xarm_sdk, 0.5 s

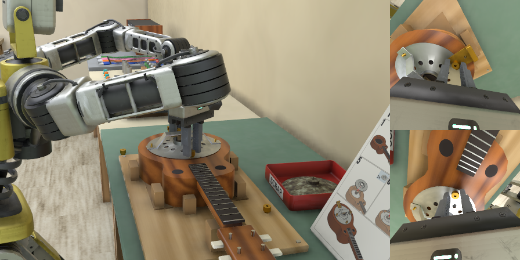R 371 -177 92, 0 0 -100, -94 -35 0, 25. L 415 -15 96, 0 0 -100, 90 44 0, 25. Base. Camera -145 -1092 485, 47 82 -31, 87 -50 0
right.set_servo_cartesian([370.5, -176.8, 91.9, 179.9, 0.1, -69.8])
right.set_gripper_position(191)
left.set_servo_cartesian([415.0, -14.9, 96.1, -179.9, 0.1, 116.1])
left.set_gripper_position(191)
base.move(0.0, 0.0, 0.0)

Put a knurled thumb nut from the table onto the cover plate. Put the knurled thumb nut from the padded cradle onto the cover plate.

right.set_servo_cartesian([372.6, -182.7, 116.3, 179.8, 0.1, -70.2])
left.set_servo_cartesian([411.8, -9.5, 120.3, -179.8, 0.1, 115.2])
base.move(-0.2, 0.0, 0.0)
